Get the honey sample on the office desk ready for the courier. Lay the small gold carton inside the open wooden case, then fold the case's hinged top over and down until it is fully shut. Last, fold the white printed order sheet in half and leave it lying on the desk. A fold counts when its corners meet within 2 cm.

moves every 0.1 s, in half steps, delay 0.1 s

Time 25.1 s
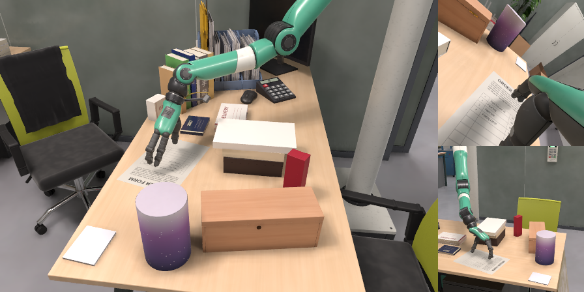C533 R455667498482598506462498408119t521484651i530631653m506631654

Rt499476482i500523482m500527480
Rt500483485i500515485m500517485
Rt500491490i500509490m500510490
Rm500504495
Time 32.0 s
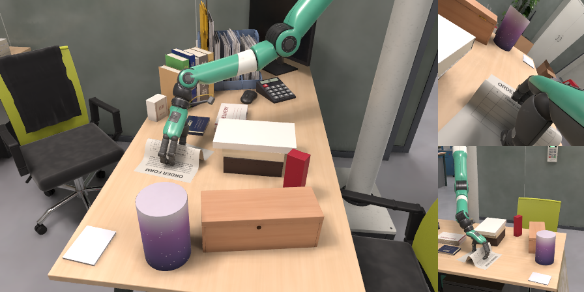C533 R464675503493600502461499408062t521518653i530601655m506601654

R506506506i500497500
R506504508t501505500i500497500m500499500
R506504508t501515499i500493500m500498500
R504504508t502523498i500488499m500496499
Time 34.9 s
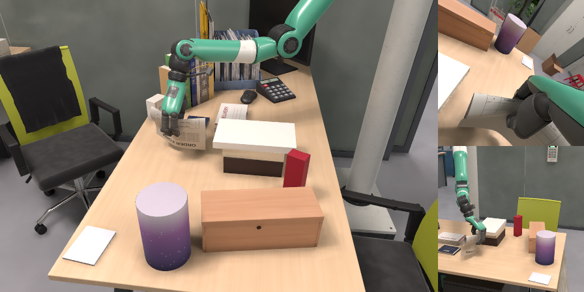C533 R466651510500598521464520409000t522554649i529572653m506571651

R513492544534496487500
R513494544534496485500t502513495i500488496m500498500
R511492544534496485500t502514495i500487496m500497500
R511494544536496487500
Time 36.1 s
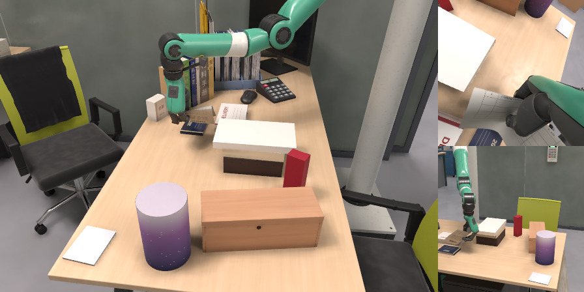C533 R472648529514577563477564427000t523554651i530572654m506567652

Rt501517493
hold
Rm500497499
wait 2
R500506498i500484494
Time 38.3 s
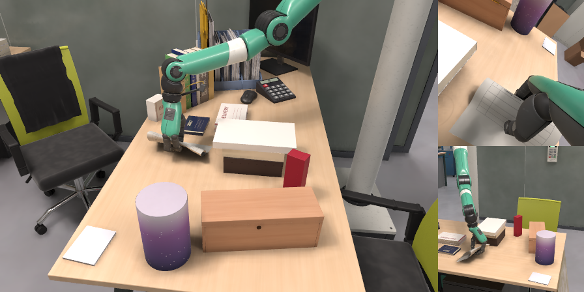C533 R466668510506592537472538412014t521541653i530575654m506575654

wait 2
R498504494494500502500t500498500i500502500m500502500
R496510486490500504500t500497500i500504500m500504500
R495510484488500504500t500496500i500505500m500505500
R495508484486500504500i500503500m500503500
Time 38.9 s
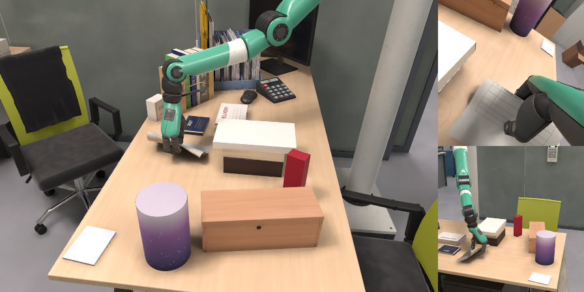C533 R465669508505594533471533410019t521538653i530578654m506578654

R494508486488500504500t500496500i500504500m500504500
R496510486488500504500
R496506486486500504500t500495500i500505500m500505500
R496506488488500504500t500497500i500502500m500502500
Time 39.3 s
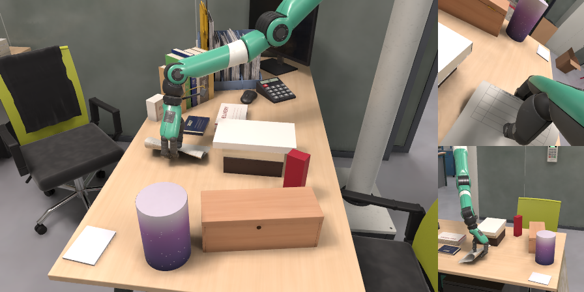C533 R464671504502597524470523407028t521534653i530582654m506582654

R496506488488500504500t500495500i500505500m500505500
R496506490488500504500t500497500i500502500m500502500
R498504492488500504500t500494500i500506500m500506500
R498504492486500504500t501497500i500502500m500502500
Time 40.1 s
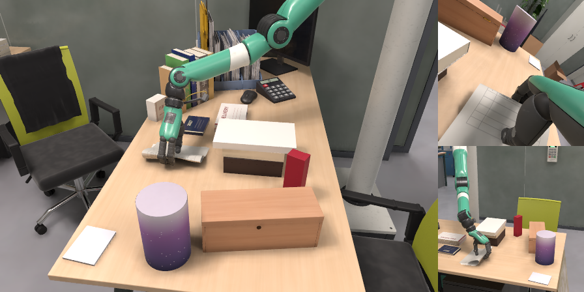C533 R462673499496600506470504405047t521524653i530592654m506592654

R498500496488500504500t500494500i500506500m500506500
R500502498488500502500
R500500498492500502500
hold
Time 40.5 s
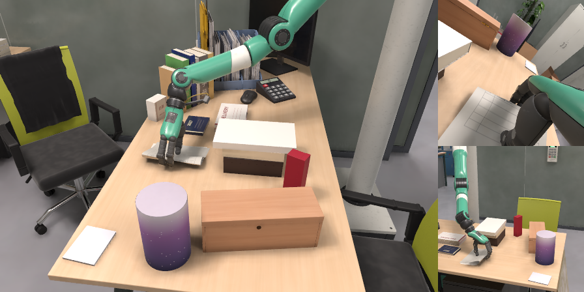C533 R462674498494600497470495405059t521519653i530598654m506598654

hold
hold
R500500500
R500500500498500500500
R500496504488498504500
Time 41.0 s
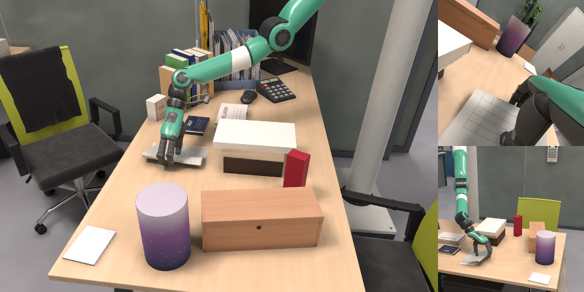C533 R462673498493600496470494405060t521518653i530598654m506598654

R502492508476498507500
R504492510470500509500
R502492510470500509500t500503500i500497500m500497500
R504494512472500509500t500507500i500496500m500498500
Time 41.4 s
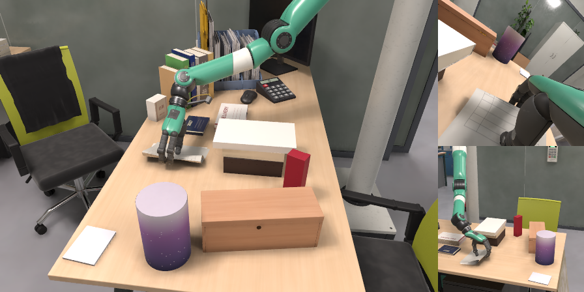C533 R462672499488597479471477407060t521518653i530598654m506598654

R504494512472500509500t501514498i500492499m500496499
R506498514474500509500t502522496i500487498m500493498
R502498514478500507500t502523495i500485497m500491498
R502502506498500500500t501517497i500488498m500492499
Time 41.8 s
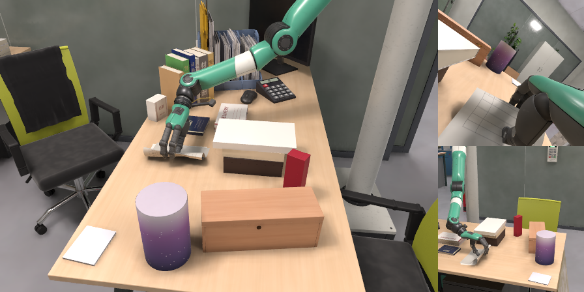C533 R463670501482590461473457414033t523536651i530587653m506592653

R500506496520500491500t500508499m500494500
R498508492530500489500t499499502i500499501
R496508494530500489500t499495503m500497501
R498506494528500489500t499493503i500502502
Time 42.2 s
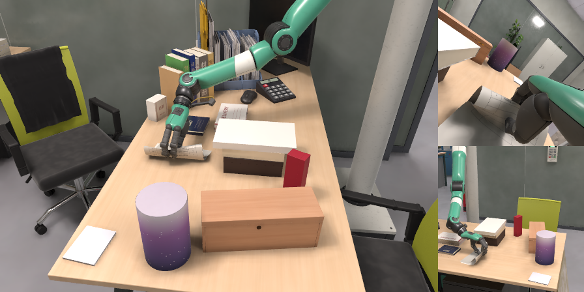C533 R463672501487595473471471409016t523546650i530579652m506585653

R498506494526500491500
R498506494526500491500t500496501m500498500
R498506494526500491500t500496501
R498508494526500491500
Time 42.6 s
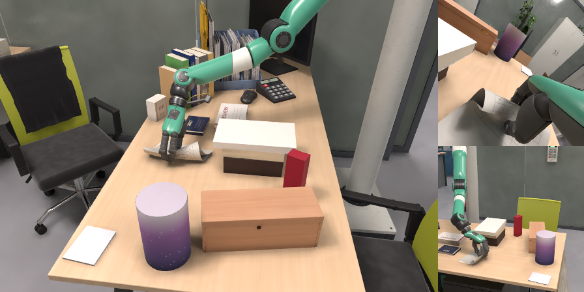C533 R463674500494600493470491405021t522541652i530581654m506583654

R500508494524500491500t500496501
R500508496514500496500i500501500
R500508500m500500501
Rt500498501
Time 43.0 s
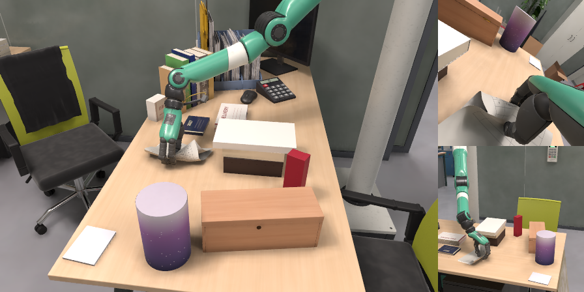C533 R462675500498600506470506405023t522538652i530581654m506582654

hold
hold
Ri500501501
hold
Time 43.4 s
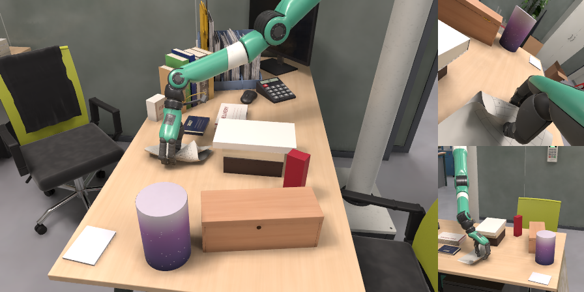C533 R462675500498600506470505405024t522537653i530581654m506583655

hold
R502506500494500502500t500496500i500504501m500502500
R500504498488500504500t500491501i500508501m500505500
R500502498486500504500t500489500i500510500m500507499
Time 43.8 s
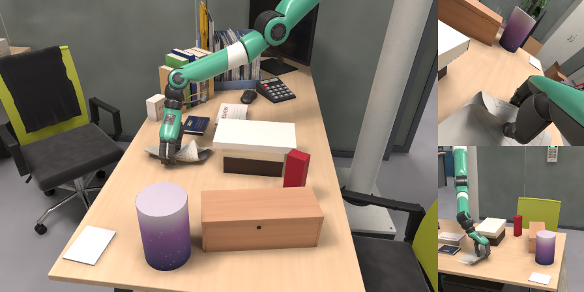C533 R462675499498600503470503405027t522536653i530581654m506584655

R500500498486500504500t500489500i500508500m500506499
R500500498486500506500t500491500m500504500
R500498498486500506500t500492500
R500498498486500504500
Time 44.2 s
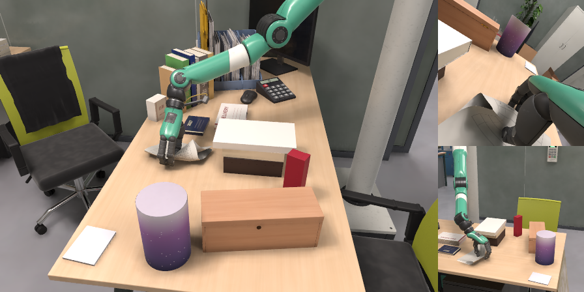C533 R462674498494600494470492405045t522526653i530591655m506591654

R500498498486500504500
R500500500490500502500
R500500500t500498501
Rt500499501
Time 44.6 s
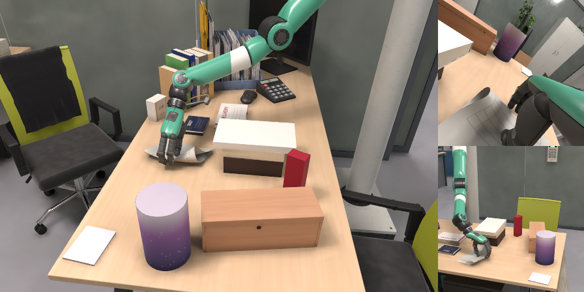C533 R462674498492599487470485406049t521522653i530591655m506591655

hold
Rt500500501
Rt500501500
hold
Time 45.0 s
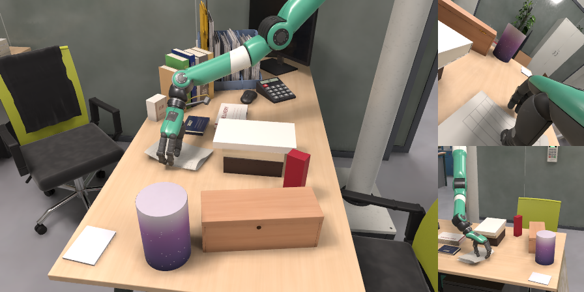C533 R462673497492599487470485406049t522522654i530591655m506591655

hold
Rt499501500
Rt499502500
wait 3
Rt500501500
hold
hold
R500492500t501502499
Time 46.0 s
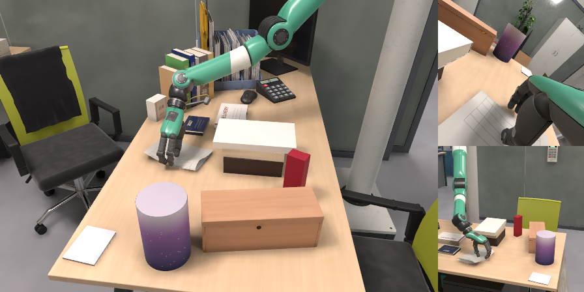C533 R462673498492599487470485406047t521524654i530591655m506591655

R500482500
R500472500t501500500
R500470500t500499500
R500470500
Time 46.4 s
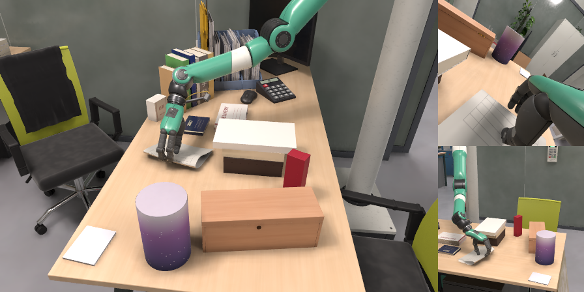C533 R462668498492599486470485406046t522525653i530591655m506591655

R500474500
R502484500
hold
hold
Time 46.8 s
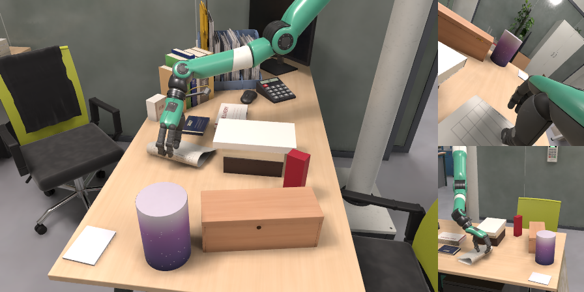C533 R462665498492599486470485406046t522525653i530591655m506591655

hold
hold
hold
hold
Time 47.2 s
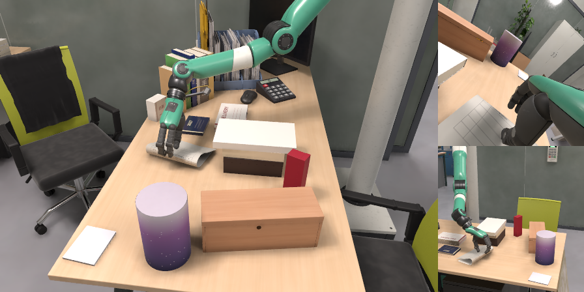C533 R462665497492599486470485406046t522525653i530591655m506591655

hold
R496498508502506500500
R493496518504512498500
R489496532506520498500
R485496542508528496500
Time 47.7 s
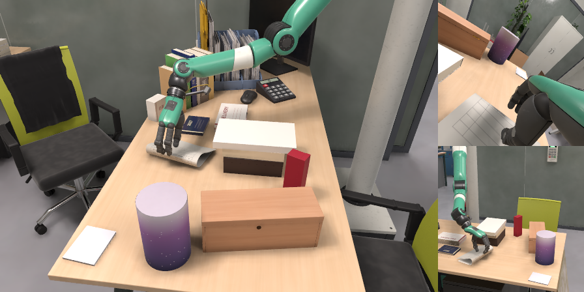C533 R460664502492599490462487408046t522525653i530591655m506591655

R486496546510532496500
R484496547510532496500
R483500537510526496500
R485504521508520496500
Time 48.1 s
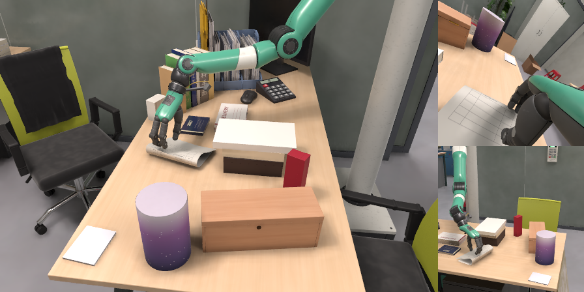C533 R457663511495600498442495419046t522525653i530591655m506591655

R488512496506510496500
R489518480506504498500
R487520474506500498500
R489522476506500496500
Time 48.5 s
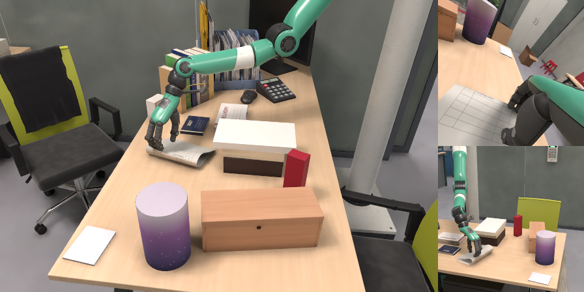C533 R454667509498600502438500422046t522525653i530591655m506591655

R489522478504500496500
R493524484504500498500
R496522488
R496520492
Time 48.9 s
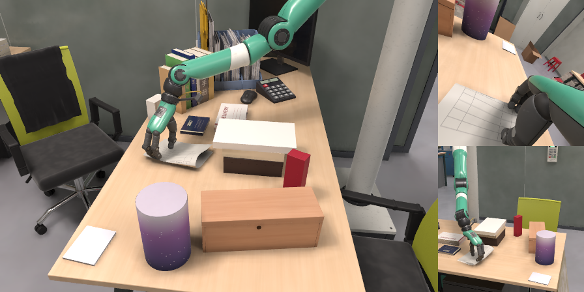C533 R453672505500600505438504422046t522525653i530591655m506591655

R498518496
R500512498
R502508500
hold
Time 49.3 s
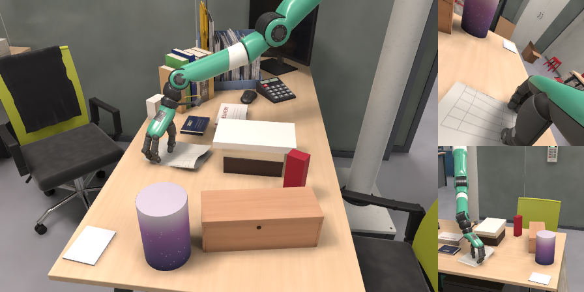C533 R452675504499600505438503422046t522525653i530590654m506591655

R502506502
hold
hold
Ri500502501
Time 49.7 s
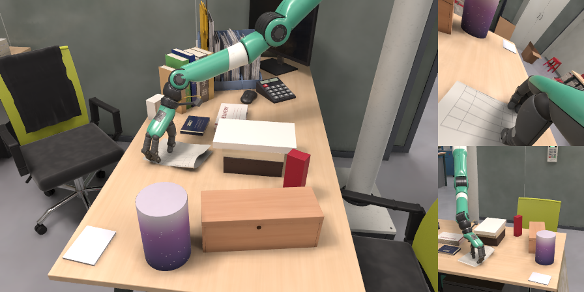C533 R452675504499600505438503422045t522525653i530590654m506591655

hold
Ri500503501
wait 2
R502496502i500504500
R502486502
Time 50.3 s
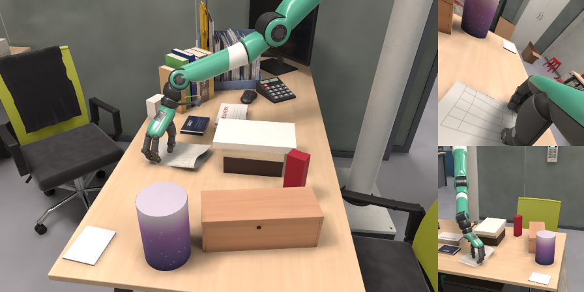C533 R452674505499600505438503422046t522525653i530590655m506591655

R502476500i500501500
R502470500500500500500i500499500
R500462502496500502500i500498500
R504458504494498504500
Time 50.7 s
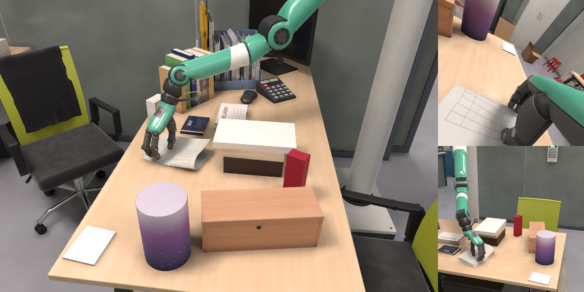C533 R452669505499600504438503422047t522525653i530593655m506591655

R520460501494496504500
R538470497496492504500
R560484490496488502500
R576496486496484500500
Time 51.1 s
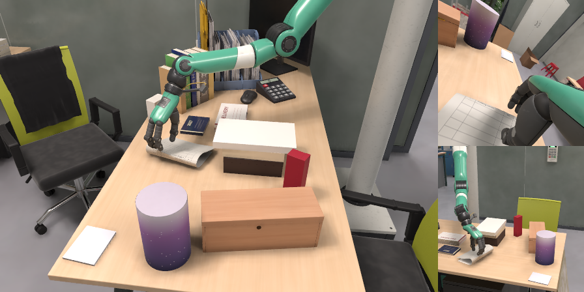C533 R458661504495600500441497419046t522525653i530592655m506591655

R580502485498482500500
R574502488498482500500
R558502490498486500500
R538502493498492500500
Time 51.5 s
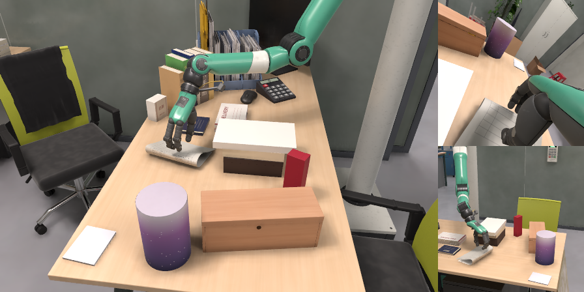C533 R474661502494600498452495413046t522525653i530592655m506591655

R518502495
hold
hold
hold
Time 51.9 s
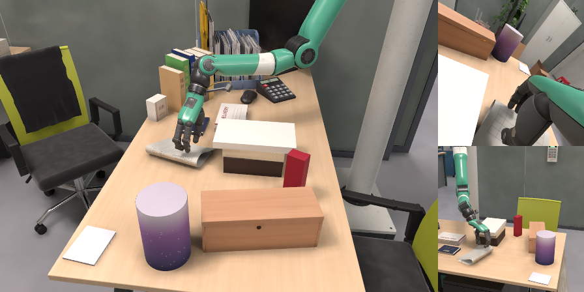C533 R478661501494600497454495411046t522525653i530592655m506591655

R502508498502496496500
R504516494502494492500
R502522488504496492500
R497524484504496494500
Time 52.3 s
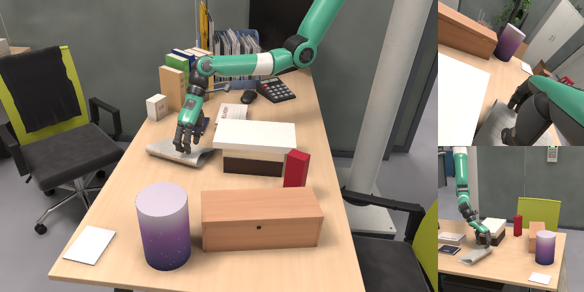C533 R478664500498600498456497410046t522525653i530592655m506591655

R493524482506498496500
R491524484506500498500
R494526486504500498500
R496526488
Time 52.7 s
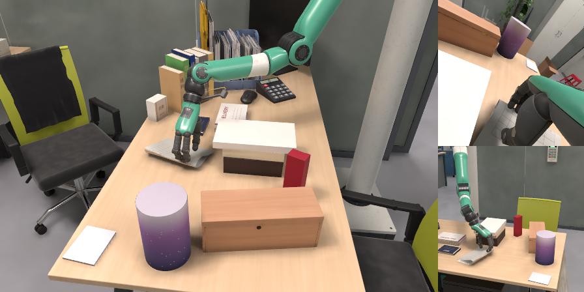C533 R477670497501600502457503410046t522525653i530592655m506591655

R498520492502500500500
R500516496
R498514500
R500514502
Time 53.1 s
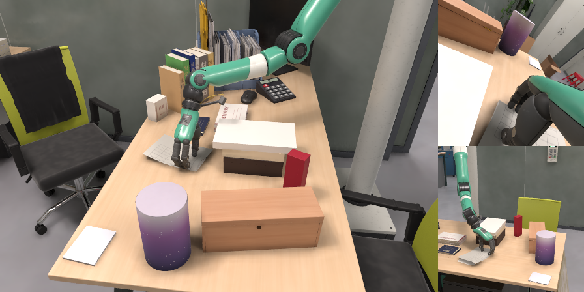C533 R477674495502600504457504410046t522525653i530592655m506591655

hold
hold
hold
hold
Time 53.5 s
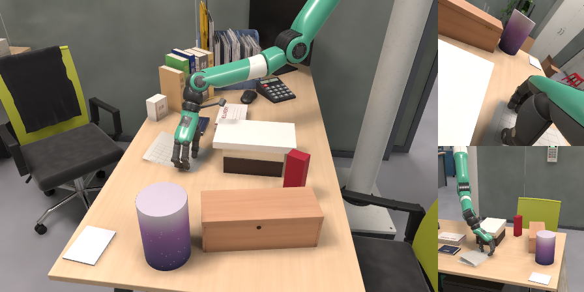C533 R476675495501600503457503410046t522525653i530591655m506591655

Ri499501500
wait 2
R500496502500500500500
R502486502
R500476500498500502500
R500474500
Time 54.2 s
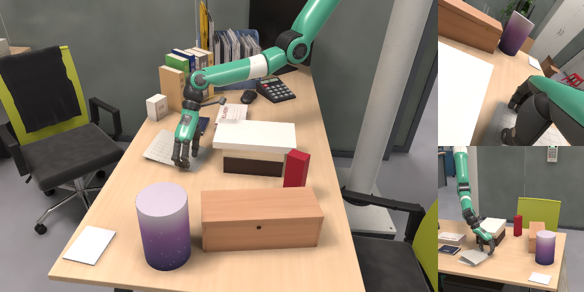C533 R477672495501600502457502410046t522525653i529591655m506591655

R500474500498500500500i501500500
R500474500498500500500
R500474502498500500500
R500474502
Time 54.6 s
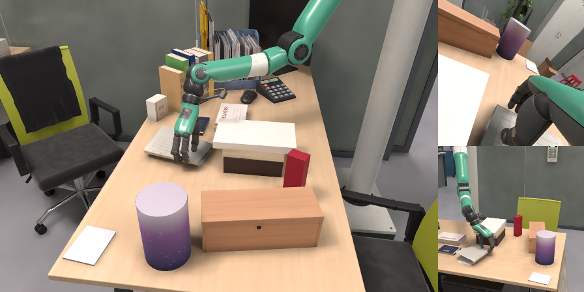C533 R476666495500600501457501410046t522525653i530591655m506591655

R502472500498500502500
R500472500496500502500
R500482500
hold
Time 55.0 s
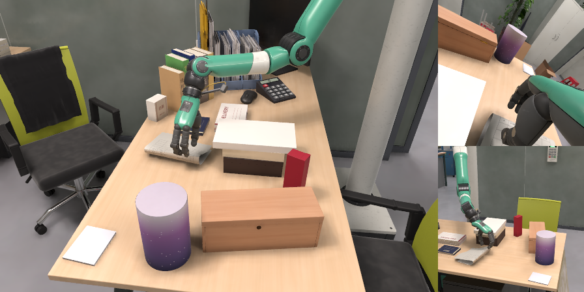C533 R476661495499600499457498410046t522525653i530591655m506591655

hold
hold
hold
hold
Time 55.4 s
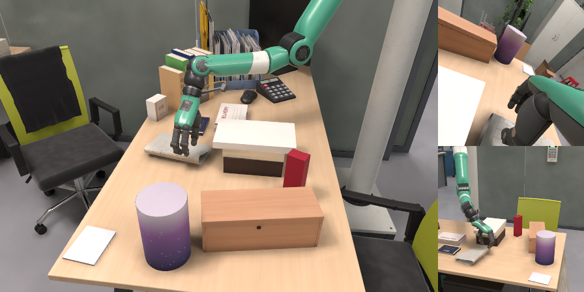C533 R477661495499600499457498410046t522525653i530591655m506591655

hold
hold
hold
R500500502
R496500514
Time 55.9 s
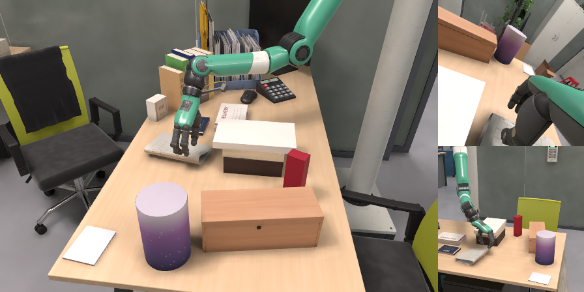C533 R477661495499600499457498410046t522525653i530591655m506591655

R493500532502500498500
R490500558506500496500
R487500578508500496500
R483500589510500494500
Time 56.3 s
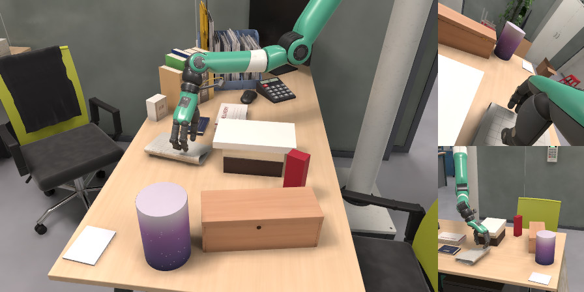C533 R474661507501600502457502410046t522525653i530591655m506591655

R483500593510500494500
R483502591510500494500
R485508583508500494500
R488522558506502496500
